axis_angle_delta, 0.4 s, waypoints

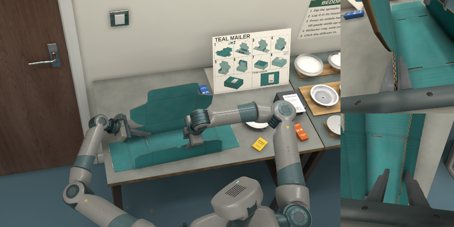R 580 12 83, 26 5 -96, -97 0 -26, 39. L 708 169 20, 1 -85 -52, -100 -2 0, 3. Base. Camera -415 402 1623, 60 -18 -78, -23 -97 5

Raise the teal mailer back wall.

right position: -4.4 -3.9 2.6; rotation: 0.96 0.16 0.21 29.7; gripper: 3.9
left position: -0.1 0.0 0.0; rotation: 0.15 -0.32 -0.94 0.8; gripper: 0.0
base: 0.0 0.0 0.0
